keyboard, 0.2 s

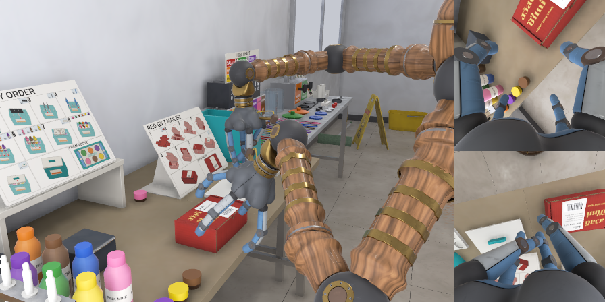R 69 426 1319, 8 100 -4, -99 7 -15, 0, tips 0 28 160, 32 5 190, -1 36 190, -32 4 190. L -7 471 974, -51 82 25, 57 10 82, 164, tips 0 91 179, 92 0 179, 0 -92 179, -92 0 179. Base. Camera 1377, 0 29 96, 100 0 0

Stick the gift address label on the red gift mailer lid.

R> thumb 0 -1 1 L> z30 thumb 0 11 0 index 8 0 0 middle 0 -10 0 ring -10 0 0
